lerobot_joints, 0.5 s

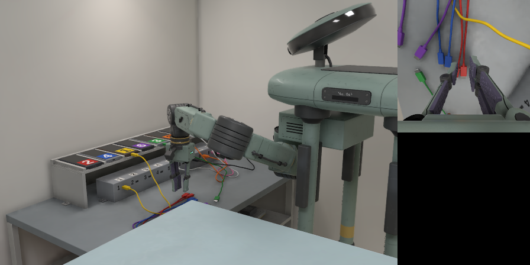R joints -98 113 77 124 -115 -87 45, 547 188 50, 0 0 -100, 96 28 0, 22. Torso joints 585. Base. Camera -461 1153 570, 67 -70 -23, -73 -69 -2
{"j1.pos": -97.8, "j2.pos": 112.6, "j3.pos": 77.3, "j4.pos": 124.5, "j5.pos": -115.4, "j6.pos": -87.2, "j7.pos": 45.0, "grip.pos": 18, "t1.pos": 585.5, "forward.pos": 0.0, "left.pos": 0.0, "turn_left.pos": 0.0}

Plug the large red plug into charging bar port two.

{"j1.pos": -96.7, "j2.pos": 107.6, "j3.pos": 79.4, "j4.pos": 125.7, "j5.pos": -110.3, "j6.pos": -88.2, "j7.pos": 43.7, "grip.pos": 18, "t1.pos": 586.6, "forward.pos": 0.0, "left.pos": 0.0, "turn_left.pos": 0.0}
